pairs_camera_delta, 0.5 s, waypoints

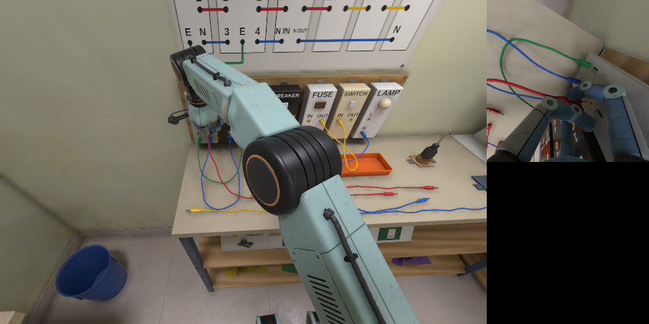R -118 -97 671, 1 50 87, 4 -87 50, 18, tips 0 28 100, 10 2 129, -12 4 129. Base. Camera 535, 0 -70 -72

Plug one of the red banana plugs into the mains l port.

position x=-1 y=-7 z=+6 rotation rx=+0.3 ry=+0.0 rz=+0.0 grip=-15 thumb thumb_x=+0 thumb_y=+0 thumb_z=+0 index index_x=-15 index_y=+0 index_z=-10 middle middle_x=+15 middle_y=-2 middle_z=-10
